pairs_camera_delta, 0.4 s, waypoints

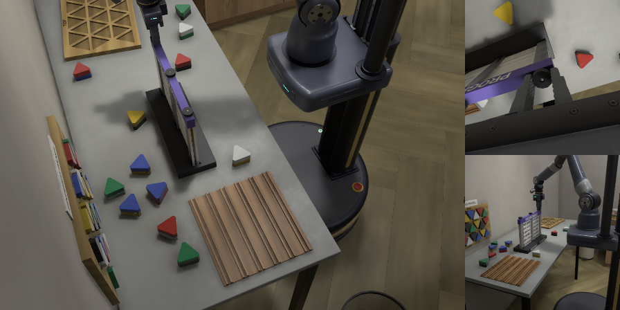R -224 -342 1352, 1 58 82, -31 -78 55, 27. Base. Camera 1167, -1 -57 -82

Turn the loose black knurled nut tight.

position x=+0 y=+0 z=+0 rotation rx=-0.2 ry=-17.7 rz=-25.2 grip=+15 | base forward=+0 left=+0 turn_left=+0.0
